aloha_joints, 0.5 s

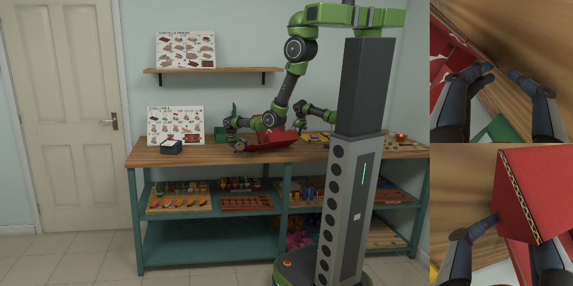R joints -12 -2 101 -21 -94 -70, 494 -132 961, 25 34 -91, 6 93 36, 4, tips 0 -11 141, 12 9 144, -12 10 145. L joints 14 14 69 9 -77 -115, 552 224 914, 2 -72 -69, 22 68 -70, 22, tips 0 19 145, 12 -21 147, -12 -18 147. Torso joints 807. Base. Camera -1031 1238 1542, 85 -43 -30, -45 -89 -1
[0.252, 0.253, 1.204, 0.158, -1.337, -2.001, 0.18, 0.000, 0.019, 0.145, 0.012, -0.021, 0.147, -0.012, -0.018, 0.147, -0.214, -0.033, 1.763, -0.371, -1.642, -1.218, 0.03, 0.000, -0.011, 0.141, 0.012, 0.009, 0.144, -0.012, 0.010, 0.145, 0.807, 0.000, 0.000, 0.000]

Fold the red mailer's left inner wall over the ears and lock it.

[0.259, 0.250, 1.218, 0.154, -1.346, -2.007, 0.11, 0.000, 0.015, 0.144, 0.012, -0.015, 0.146, -0.012, -0.013, 0.145, -0.213, -0.030, 1.761, -0.369, -1.644, -1.217, 0.00, 0.000, 0.006, 0.133, 0.012, -0.004, 0.137, -0.012, -0.006, 0.137, 0.806, 0.000, 0.000, 0.000]
